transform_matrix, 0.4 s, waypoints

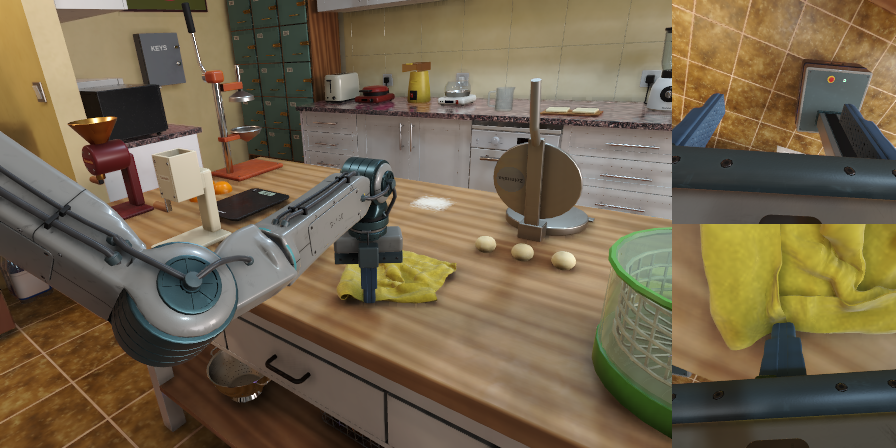R 519 -606 18, 0 1 -100, 34 -94 -1, 0. L 451 378 336, 0 0 -100, 0 -100 0, 110. Camera -95 -826 427, 84 38 -38, 38 -92 -6
right matrix: 0.941 0.338 0.002 0.519 0.338 -0.941 0.010 -0.606 0.005 -0.009 -1.000 0.018; gripper: 0.000
left matrix: 1.000 0.000 0.000 0.451 0.000 -1.000 0.001 0.378 0.000 -0.001 -1.000 0.336; gripper: 0.110

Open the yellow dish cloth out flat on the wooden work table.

right matrix: 0.938 0.347 0.004 0.519 0.347 -0.938 0.001 -0.605 0.004 0.000 -1.000 0.032; gripper: 0.026
left matrix: 1.000 0.000 -0.001 0.450 0.000 -1.000 0.001 0.378 -0.001 -0.001 -1.000 0.336
